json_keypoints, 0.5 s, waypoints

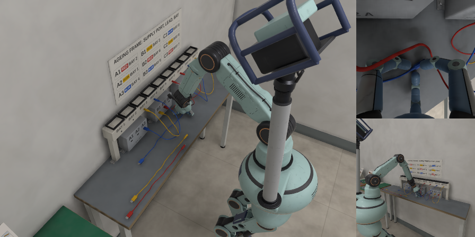R 511 -220 8, 23 -48 -85, -61 -75 26, 20, tips 0 -18 133, 16 9 133, -16 9 132. Base. Camera -101 924 1178, 36 -63 -69, -87 -49 0
{"arm": {"points": [483.5, -162.1, 109.8, 523.3, -204.6, 3.0, 498.8, -234.8, 13.5], "thumb": [0.0, -18.3, 132.7], "index": [15.7, 9.1, 132.7], "middle": [-15.6, 9.1, 132.1]}, "base": [0.0, 0.0, 0.000]}

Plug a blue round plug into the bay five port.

{"arm": {"points": [483.0, -162.1, 102.9, 518.1, -210.6, -1.9, 503.4, -228.7, 4.4], "thumb": [0.0, -10.0, 132.5], "index": [9.4, 5.9, 132.8], "middle": [-9.1, 5.2, 132.7]}}
